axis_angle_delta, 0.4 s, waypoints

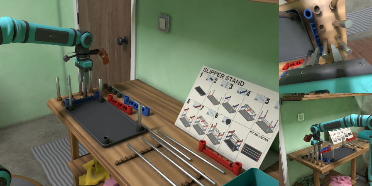R 499 342 111, 0 0 -100, -36 93 0, 38. Base. Camera 428 -1048 671, 23 88 -41, 97 -25 2

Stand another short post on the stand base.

position: -0.1 -0.1 -0.1; rotation: 0.52 -0.38 0.77 0.6; gripper: 0.0
